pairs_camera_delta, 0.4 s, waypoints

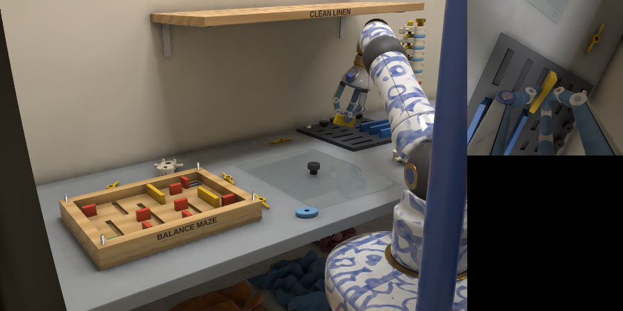R 324 -114 1469, -29 92 26, -48 -38 79, 4, tips 0 -15 146, 6 6 144, -5 6 145. Base. Camera 433, -3 -95 -32

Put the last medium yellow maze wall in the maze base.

position x=-7 y=-12 z=-25 rotation rx=+6.9 ry=-12.8 rz=+10.6 grip=-3 thumb thumb_x=+0 thumb_y=+17 thumb_z=-9 index index_x=-16 index_y=-11 index_z=-12 middle middle_x=+17 middle_y=-12 middle_z=-12
